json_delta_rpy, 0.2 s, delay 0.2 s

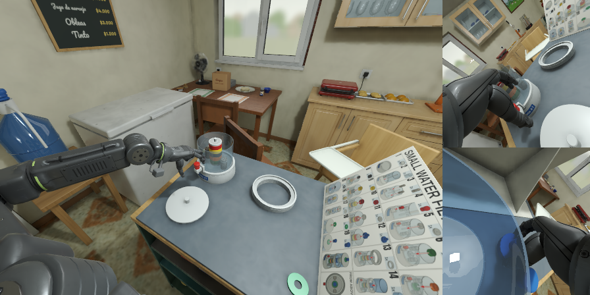R 616 -387 37, 0 0 -100, 70 71 0, 46, tips 13 8 105, 20 67 105, 5 67 105, -8 33 50, -18 33 45. L 457 349 159, 28 -12 -95, -87 39 -30, 72, tips 12 3 104, 20 -81 105, 5 -82 105, -9 -34 55, -18 -33 50. Base. Head 30 35. Camera 130 44 558, 71 41 -58, 50 -87 0

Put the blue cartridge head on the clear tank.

{"right": {"position": {"x": 0.1, "y": -0.2, "z": 54.9}, "rotation": {"roll": 0.0, "pitch": 0.0, "yaw": 1.2}, "grip": 0.39, "ring": {"ring_x": 0.0, "ring_y": 0.9, "ring_z": -0.9}}}
